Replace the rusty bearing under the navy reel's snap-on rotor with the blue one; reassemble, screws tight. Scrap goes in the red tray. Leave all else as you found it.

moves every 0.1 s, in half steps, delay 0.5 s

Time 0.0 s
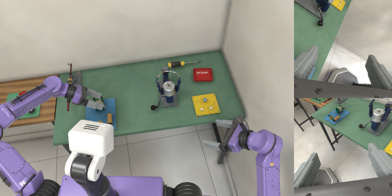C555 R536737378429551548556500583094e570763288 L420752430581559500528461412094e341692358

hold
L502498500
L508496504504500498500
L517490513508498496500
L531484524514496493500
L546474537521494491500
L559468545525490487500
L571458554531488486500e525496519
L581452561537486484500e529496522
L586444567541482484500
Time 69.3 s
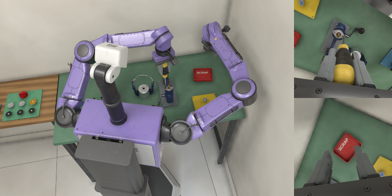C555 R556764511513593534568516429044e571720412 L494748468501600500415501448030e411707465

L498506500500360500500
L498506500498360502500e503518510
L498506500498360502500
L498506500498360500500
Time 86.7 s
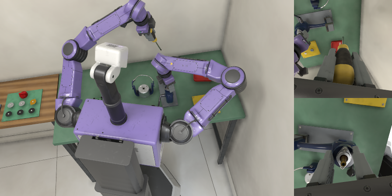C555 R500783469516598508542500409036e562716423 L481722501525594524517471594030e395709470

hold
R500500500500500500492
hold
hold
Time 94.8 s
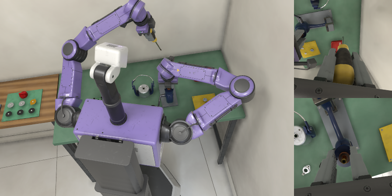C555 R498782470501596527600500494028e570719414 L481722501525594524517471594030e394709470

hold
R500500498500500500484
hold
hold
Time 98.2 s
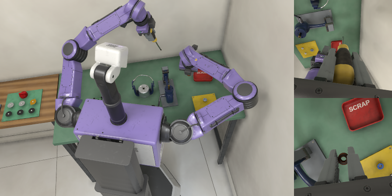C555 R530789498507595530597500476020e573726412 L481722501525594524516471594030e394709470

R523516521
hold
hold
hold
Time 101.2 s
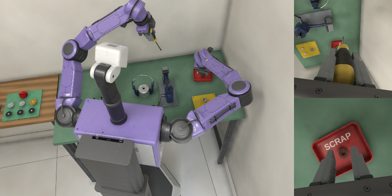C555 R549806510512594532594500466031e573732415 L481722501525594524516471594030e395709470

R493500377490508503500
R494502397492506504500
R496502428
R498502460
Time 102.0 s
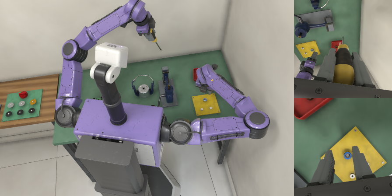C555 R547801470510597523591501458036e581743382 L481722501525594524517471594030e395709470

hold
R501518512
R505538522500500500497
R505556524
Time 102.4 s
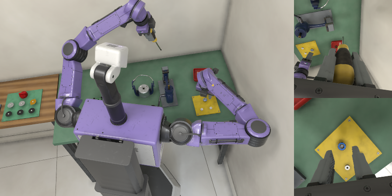C555 R547801466510597522590500457036e581745380 L481722501525594524516471594030e395709470

R503560518
R502554508
R500540502
R500522500
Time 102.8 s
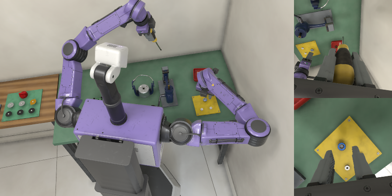C555 R548804468510597522590500457033e581743382 L481722501525594524516471594030e395709470

hold
R500502500
R500500500500500500497
hold
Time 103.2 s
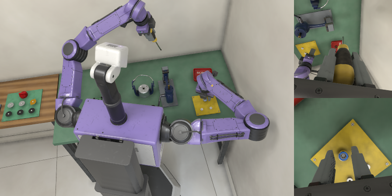C555 R548813470510597522591500458033e581742385 L481722501525594524516471594030e395709470

R500500500500500500470
hold
hold
hold
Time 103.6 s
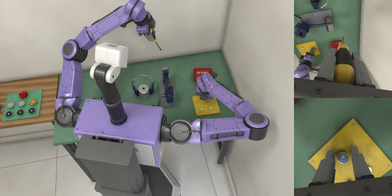C555 R548814470510597522591500457030e581742386 L481722501525594524517471594030e395709470

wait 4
R500482500
R498462500
R492430500
R478410499500496500500
R452400501500488500500
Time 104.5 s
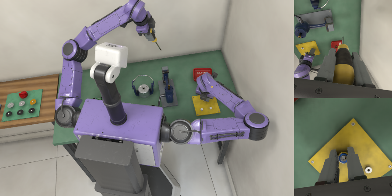C555 R548814470510597522591500458020e581742386 L481722501525594524516471594030e395709470

R424402502498482500500
R402408500498476500500e493450550
R392412500500474500500
R388416500500474500500
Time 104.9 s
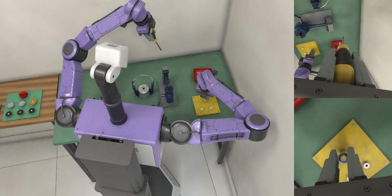C555 R547805470510597522591500458020e581742384 L481722501525594524517471594030e395709470

R386420499500474502500
R382426499500474502500
R378432501500474502500
R380440501500474502500
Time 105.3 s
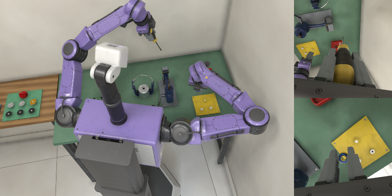C555 R533789470508597523595500469020e580734391 L481722501525594524517471594030e394709470

R390452502500478502500
R420484501500484502500
R454514501500490502500
R482526501
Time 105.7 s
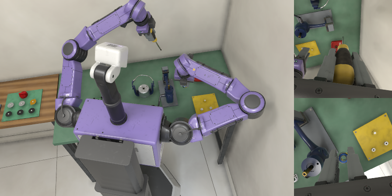C555 R514776470504597524599500483020e575722403 L481722501525594524517471594030e394709470

hold
hold
hold
hold
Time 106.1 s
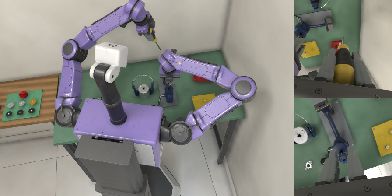C555 R499772470502597524600500494020e569715412 L480722501525594524516471594030e394709470

R498506498
R500512498
R500518498
R500520500
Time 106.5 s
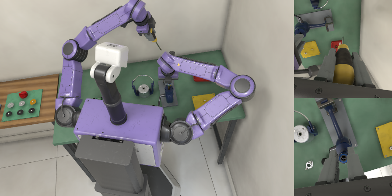C555 R498774470501597524600500495020e569716413 L481722501525594524517471594030e394709470

R498522500
R498528498
R500526500
hold
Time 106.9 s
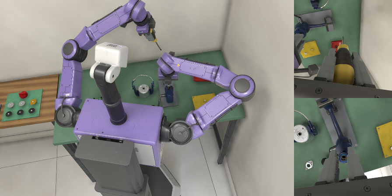C555 R498776470501597524600500495020e569716413 L481722501525594524517471594030e394709470

hold
R500522500
hold
hold
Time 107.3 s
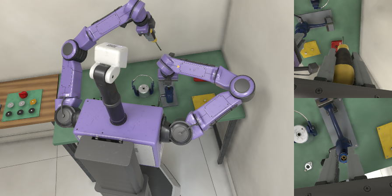C555 R498777470501597525600500494020e569717413 L481722500525594525517471594030e394709471

R500512500
R498504500498500500510
R498502500
R498496500498500500500
R500490496492500502500
R500488494482500501500
R500488492474500501500
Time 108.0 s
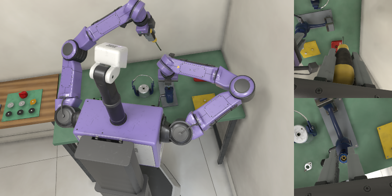C555 R498777470501597525600500495020e569717414 L481722500525594525516471594030e394709471

R498488494468500500497
R498490492470500500500
R498492492474500501500
R500494494484500501500
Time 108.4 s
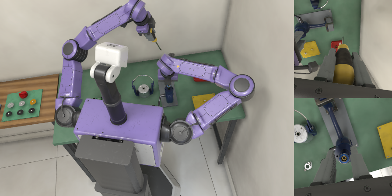C555 R498777470501598522600500495030e568716414 L481722501525594524516471594030e394709470

hold
hold
R500500500500500500486
hold
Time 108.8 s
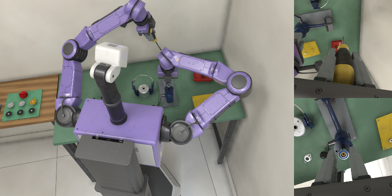C555 R498775469501600505600500494027e566714418 L481722501525594524516471594030e394709470

hold
hold
R500502500
R500508500
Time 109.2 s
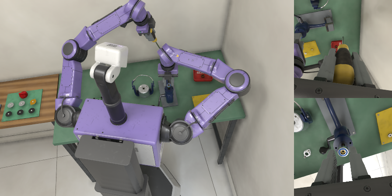C555 R498774468500600500600500494022e565714418 L481722501525594524517471594030e394709470

R498518500
R498526498
R500530498
R500534498
R500546498
R500556498
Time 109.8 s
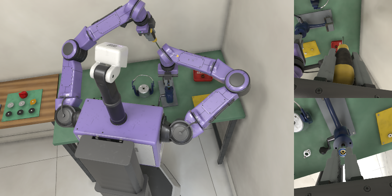C555 R498775468500600500600500495013e565715419 L481722501525594524517471594030e394709470

R500558498
R500554498
R502548498
R502540498
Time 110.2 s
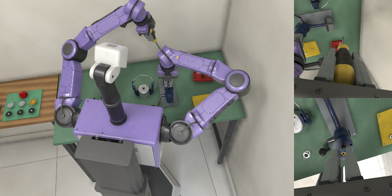C555 R498777468500600501600500494013e565715419 L481722500525594525516471594030e394709471

hold
hold
hold
R500512498
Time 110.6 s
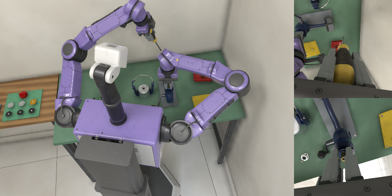C555 R498782468500600501600500494013e566717420 L481722500525594525516471594030e394709471

R498490498496500502512
R498458498
R492430496500502500511
R461430486504510498500e482472507
R425460474506518496500
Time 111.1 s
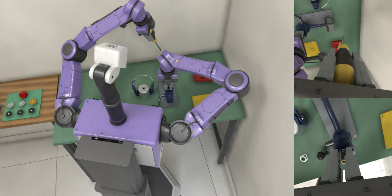C555 R498783468501600501600500495013e566717420 L480722500525594525516471594030e394709471

R398500466508524496500
R388530463510528497503
R390554462512530499500
R394570462512532499504
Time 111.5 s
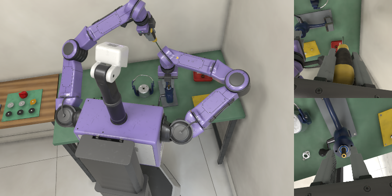C555 R496775468500600501600500493029e565714419 L481722501525594524517471594030e395709470

R402582464512530499500
R408592469510530499503
R416598471510530499500
R419600473510530499500
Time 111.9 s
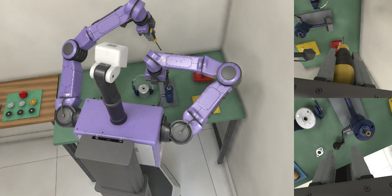C555 R479777462503600506598498478032e555711429 L481722501525594524517471594030e395709470

R431588474510526499500
R445572479508520498500
R465544486506512498500
R482522493504506500503
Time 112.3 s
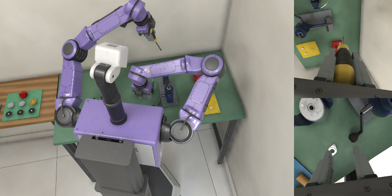C555 R463791457507599511592498461039e540714442 L481722501525594524517471594030e395709470

hold
hold
hold
hold
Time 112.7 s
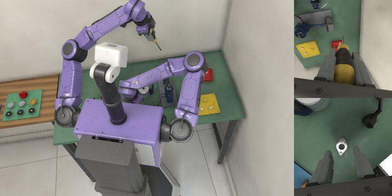C555 R453804453510598515586499450039e526719450 L481722501525594524516471594030e395709470

hold
hold
R507518510500500500497
R515536519
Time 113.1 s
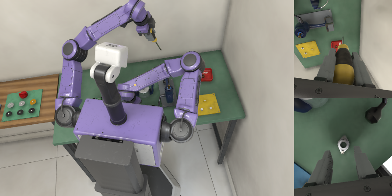C555 R452805453509598516586500449042e525719451 L481722501525594524517471594030e394709470

R515556521
R511560515
R506552506
R502540502
R500522500
hold
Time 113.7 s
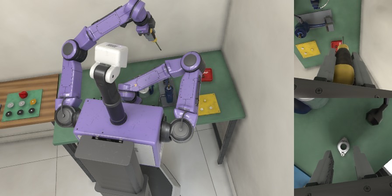C555 R454808454510598516586500449039e526722451 L481722501525594524516471594030e394709470

hold
R500500500500500500496
hold
R500500500500500500482
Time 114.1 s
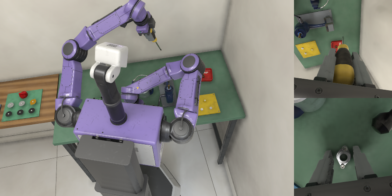C555 R455817456510598516586500449039e525726453 L481722501525594524516471594030e394709470

hold
hold
hold
hold
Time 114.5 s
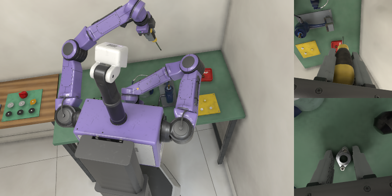C555 R455817456509598516586500449035e524726453 L481722501525594524517471594030e394709470

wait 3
R502468500
R506434502500502500500
R520400507500510500500
R537386510500520500500
R555380515500528498500
R565380518498532498500
